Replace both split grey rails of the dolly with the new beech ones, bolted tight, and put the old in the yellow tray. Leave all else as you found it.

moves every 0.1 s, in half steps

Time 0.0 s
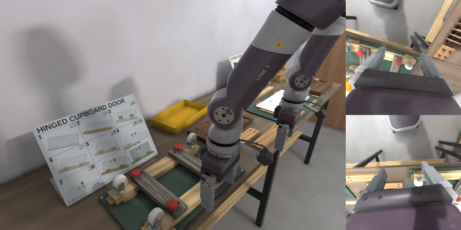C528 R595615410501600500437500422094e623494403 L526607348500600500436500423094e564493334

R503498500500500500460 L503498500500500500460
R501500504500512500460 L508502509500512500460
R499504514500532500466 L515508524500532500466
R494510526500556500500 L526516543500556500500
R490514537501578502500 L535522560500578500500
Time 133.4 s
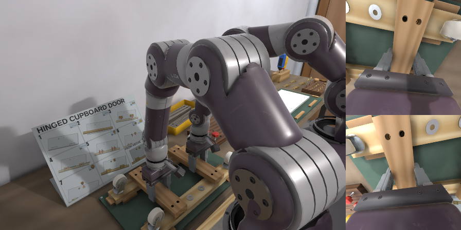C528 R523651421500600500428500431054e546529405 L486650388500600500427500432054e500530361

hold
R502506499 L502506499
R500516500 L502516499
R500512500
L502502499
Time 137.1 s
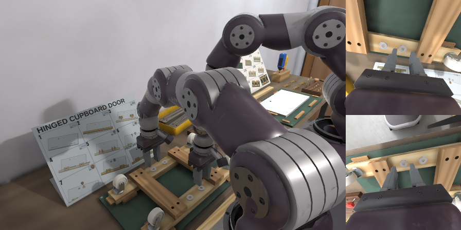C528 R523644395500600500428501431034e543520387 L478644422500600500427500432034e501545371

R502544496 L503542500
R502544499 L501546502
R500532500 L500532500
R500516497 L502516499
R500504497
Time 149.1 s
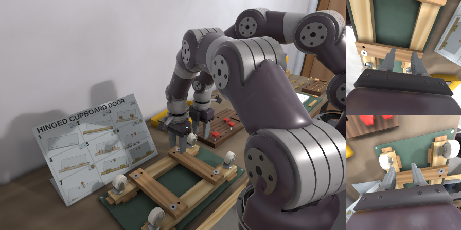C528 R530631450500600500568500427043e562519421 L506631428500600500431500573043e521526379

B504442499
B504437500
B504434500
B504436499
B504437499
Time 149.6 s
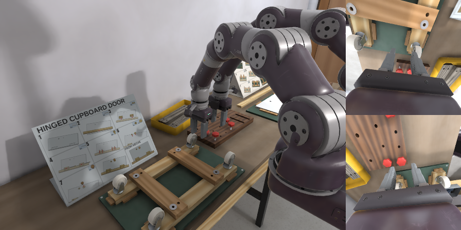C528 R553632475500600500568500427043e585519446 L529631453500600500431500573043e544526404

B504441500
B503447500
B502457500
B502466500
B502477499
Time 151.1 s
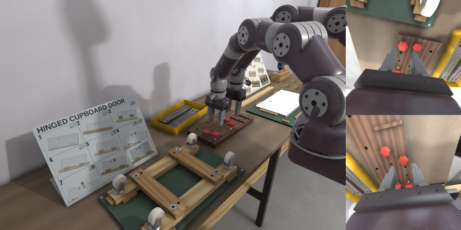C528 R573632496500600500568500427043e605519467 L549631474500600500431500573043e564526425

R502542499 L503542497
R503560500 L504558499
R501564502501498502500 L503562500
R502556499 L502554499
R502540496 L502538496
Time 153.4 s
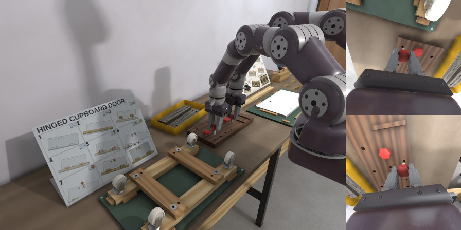C528 R574636498499600500574501433029e605523469 L547635473500600501425499566029e563528425

R513462531500416497500 L430462452499412498500
R485472523500402497500 L428468458499398498500
R450470506502400499500 L443464472497396500500
R424464491501400502500 L456466482498394501500
R415460483501404502500 L467472489498394501500
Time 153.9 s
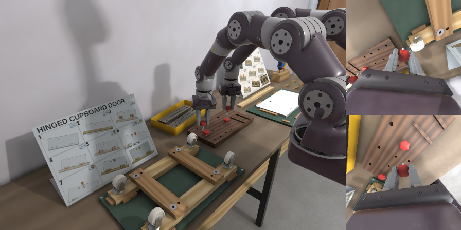C528 R566627502500600500599500514029e603521468 L531625465500600500402500481029e554520419

R428466483501424502500 L475482492500396500500
R452478486500448500500 L478488495501396502500
R476490494498474501500 L481492496500396500500
L482496497500396500500
R502498499 L483498496500396500500
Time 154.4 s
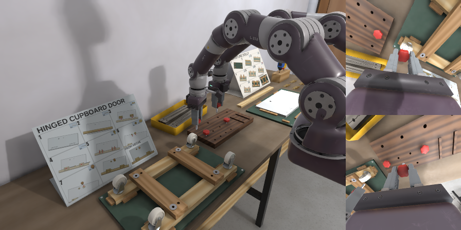C528 R554622499500600500585500553029e598523465 L525623463500600500461500408029e551520417

L483496496501396502500
L483494496501396502500
L481496496500396500500
L481496496500396500500
L482496497500394500500
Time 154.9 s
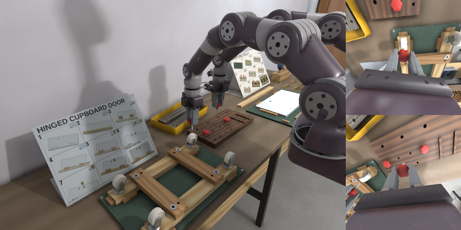C528 R554622499500600500585500553029e598523465 L520622462500600500556500417029e548521416

L483496496501396502500
L483496496500398503500
L483496496500396500500
L483496496500402500500
L486496496501422502500
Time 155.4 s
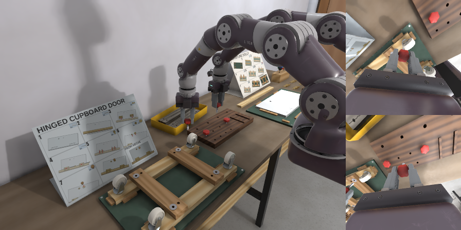C528 R554622499500600500585500553029e598523465 L515622462501600500600499498029e545523415

L492498496501444502500
L497498497500470500500
hold
hold
L502498499
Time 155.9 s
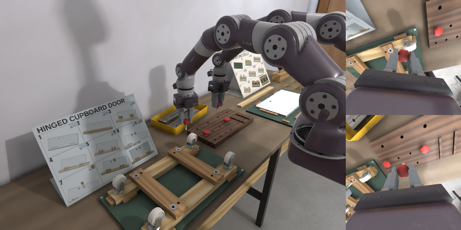C528 R554622499500600500585500553029e598523465 L513622462500600500597500525029e545523415

B500506500
B499517500
L498498494500500500500 B498529500
B497539500
L495498491 B496549501
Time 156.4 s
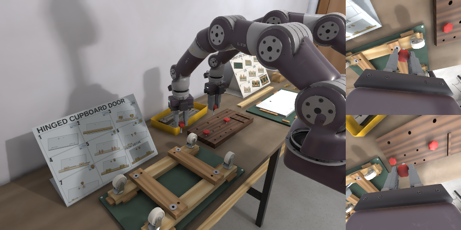C528 R546622491500600499585501553029e590523457 L506622454500600500597500525029e537523407

B496556501
B496562501
B495565501
B495566501
B496563500
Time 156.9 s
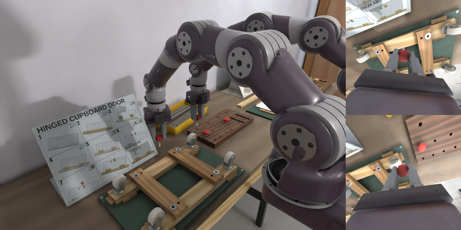C528 R523622466500600500585500553029e568523432 L483622428500600500597500525029e514523382

B496559500
B496554501
B496545501
B497536500
B498525500
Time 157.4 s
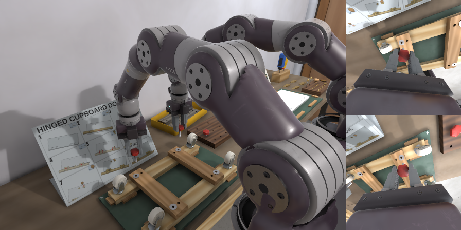C528 R504622445500600500585500553029e550523412 L464622408500600500597500525029e496523362

B499513500
hold
hold
hold
hold
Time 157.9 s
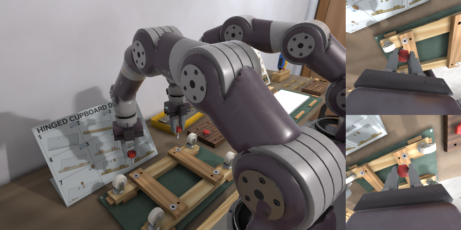C528 R503622444500600499585501553029e547523410 L463622406500600500597500525029e494523360

hold
hold
hold
hold
R505520506 L508520506
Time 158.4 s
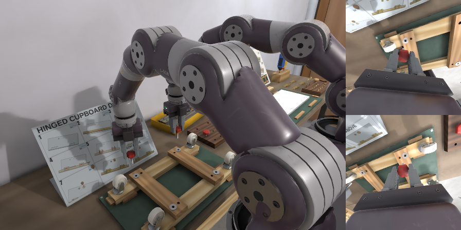C528 R503622443500600500585500553029e547523410 L462622406500600500597500525029e494523360

R507542512 L509542511
R506550510 L508548509
R502542506 L504540505
R502522499 L503522500
L503506497
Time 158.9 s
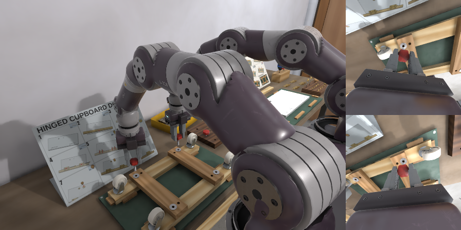C528 R504633446500600499585500553029e546531412 L463632408500600500597500525029e494531363

hold
R502496499
R501500502 L500500497
R500512500 L500512497
R500524497 L502524496
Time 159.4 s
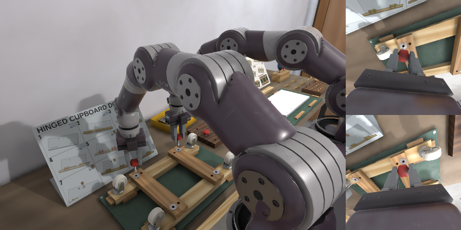C528 R504634446500600500585500553029e546532412 L464633408500600500597500525029e493532363

R502526496 L502526496501500502500
R503518497 L502518499
R503514497 L502508499
R502510499
hold
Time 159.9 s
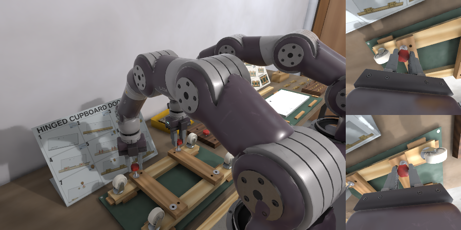C528 R504640445500600500585500553029e545536413 L464638408500600500597500525029e493535363

R502500499
L500502497
L502508499
L502506499
hold
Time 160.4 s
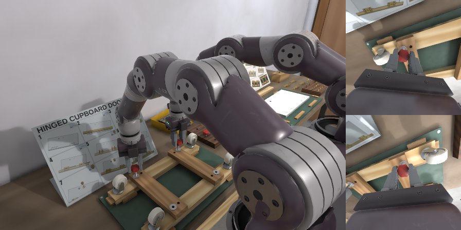C528 R504640445500600500585500553029e545536413 L464639408500600500597500525029e493536363

hold
hold
R502504499 L502504499
R502512499 L502512499
R502516499 L502516499
R502514499 L502514499
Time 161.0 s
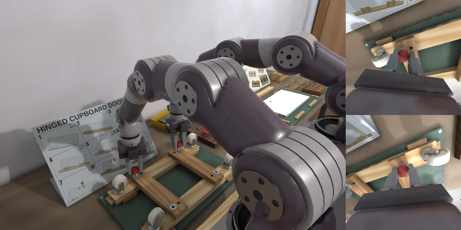C528 R504642445500600500585500553029e545538413 L464642408500600500597500525029e493539364

R502514499 L503514497
R502512499503508500500 L502512499500508500500
R502506499501548502500 L502506499500548500500
R502500499500592500500 L502502496500592500500
R502498499498614501500 L502502496500614500500
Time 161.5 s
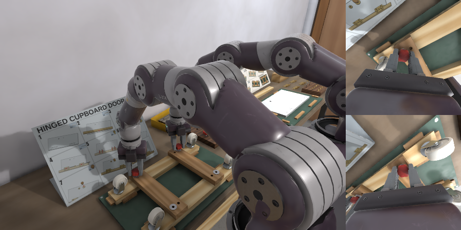C528 R504645445500600501598500521029e544541413 L464644408500600500600500491029e493541364

R502498499498616501500 L502502496500618500500
R503498497498614501500 L502502496500616500500
R503498497498616501500 L503502495500616500500
R503498497498618501500 L503502495500618500500
R503498497498618501500 L503502495499618498500
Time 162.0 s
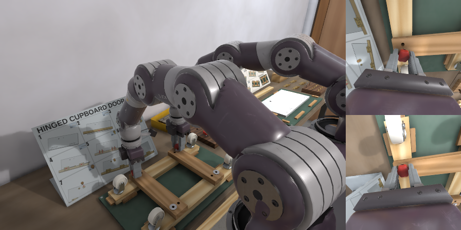C528 R504645445501600501563500422029e544541413 L464644408500600501537501407029e493540364

R503498497498614501500 L502502496499616498500
R503498497500614503500 L503502495499616498500
R503498497500614503500 L503502495499616498500
R500498497500618503500 L500502494499618498500
R500498497500616503500 L500502494499616498500
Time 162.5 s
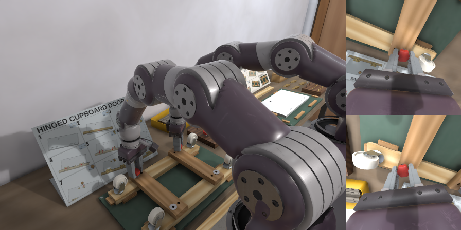C528 R504645445501600500460500408029e544541413 L464644408500600501435500424029e492541364

R500498497500614503500 L500502494499616498500
R500498497500614503500 L500502494499616498500
R500498497500616503500 L500502494500618500500
R500498497500616503500 L500502494498616501500
R500498497500616503500 L500502494498616501500
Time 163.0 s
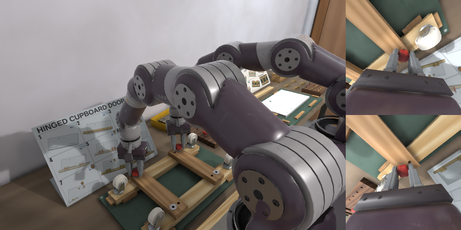C528 R504645445501600499400501492029e544541413 L464644408500600500403500523029e492541364

R500498497501616502500 L500502494498618501500
R500498497501616502500 L500502494498618501500
R499498498501614502500 L500502494498616501500
R499498498501618502500 L500502494498618501500
R500498500501616502500 L500502494498616501500
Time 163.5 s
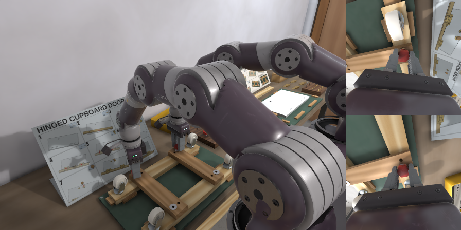C528 R504645445500600499448501585029e544541413 L464644408500600500476500597029e492541364

R500498500501614502500 L500502494500616500500
R500498500501614502500 L502502496500616500500
R500498500501608502500 L502502496498608501500
R500498500501568502500 L502502496500570500500
R500498500501524502500 L502502496500526500500
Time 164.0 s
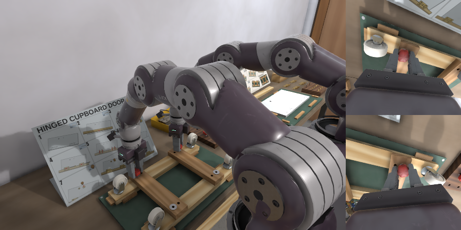C528 R504645445500600500537500593029e544541413 L464644408500600500564500577029e492541364

hold
hold
R500498500500500500512 L500502494500500500512
hold
hold
